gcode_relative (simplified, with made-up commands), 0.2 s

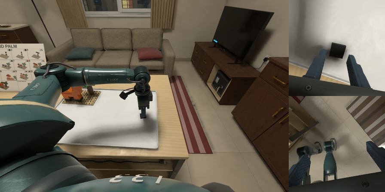R 391 -279 273, 0 0 -100, 0 -100 0, 110. L 437 254 47, 1 -1 -100, 78 63 0, 41. Base. Head 31 41. Camera 102 43 493, 65 39 -66, 51 -86 0

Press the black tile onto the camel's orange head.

T2 G91 G1 X0.9 Y-1.1 Z-0.9 A0.1 B0.1 C0.1 S40.6
